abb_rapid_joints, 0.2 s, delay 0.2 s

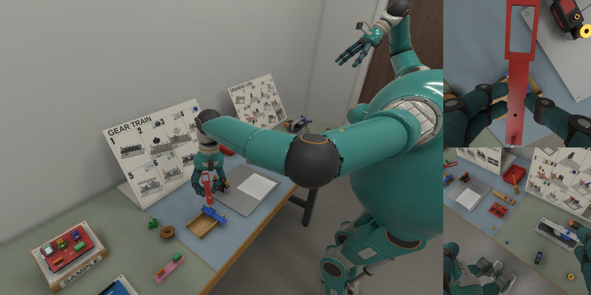R joints 66 91 13 136 -56 90 -48, 287 -199 406, 45 44 -78, 61 -79 -9, 126, tips 0 -75 146, 12 74 147, -12 74 147. L joints 47 92 -37 94 -90 84 -112, 432 512 104, 3 6 -100, -61 -79 -6, 15, tips 0 15 145, 12 -16 147, -12 -16 146. Torso joints 466. Base. Camera 31 897 589, 57 -64 -51, -76 -65 -2
T_ROB_R: MoveAbsJ [65.7,91.4,12.8,136.3,-56.2,90.0,-47.9], vmax, fine, tool0;
T_ROB_R: g_MoveTo 126.1;
T_ROB_R: Set_thumb [0.0,-74.9,145.6];
T_ROB_R: Set_index [11.5,73.6,146.7];
T_ROB_R: Set_middle [-11.5,73.6,146.7];
T_ROB_L: MoveAbsJ [46.6,92.4,-37.1,93.9,-89.6,83.8,-111.9], vmax, fine, tool0;
T_ROB_L: g_MoveTo 14.6;
T_ROB_L: Set_thumb [0.0,15.5,145.2];
T_ROB_L: Set_index [11.5,-16.0,146.7];
T_ROB_L: Set_middle [-11.5,-16.4,146.3];
Set_torso [465.9];
Set_base [0.0,0.0,0.0];

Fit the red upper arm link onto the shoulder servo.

T_ROB_L: MoveAbsJ [52.5,85.8,-37.7,99.5,-93.0,88.0,-130.1], vmax, fine, tool0;
T_ROB_L: g_MoveTo 0.4;
T_ROB_L: Set_thumb [0.0,0.7,138.7];
T_ROB_L: Set_index [11.5,-2.2,141.8];
T_ROB_L: Set_middle [-11.5,-5.2,142.3];
